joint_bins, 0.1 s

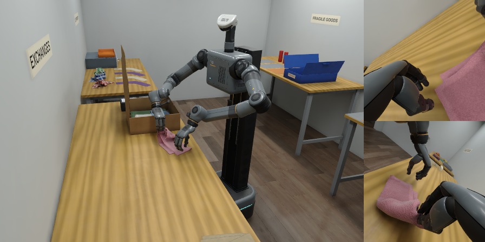R joints 35 40 -49 103 72 -50 -27, 535 0 95, 4 17 -98, 25 95 18, 0, tips 16 33 123, 24 49 124, 6 48 125, -13 48 121. L joints 35 69 -74 122 13 -62 93, 503 202 62, 0 0 -100, -99 -14 0, 30, tips 17 -23 124, 26 -70 125, 6 -70 125, -15 -70 121. Torso joints 717. Base. Camera 1207 1431 860, -45 -79 -41, -87 49 1

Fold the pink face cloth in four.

128 128 128 128 128 128 128 0 128 128 128 128 128 128 128 128 128 128 128 128 126 123 126 124 123 128 130 81 128 128 128 128 128 128 128 128 128 128 128 128 128 128 128 128
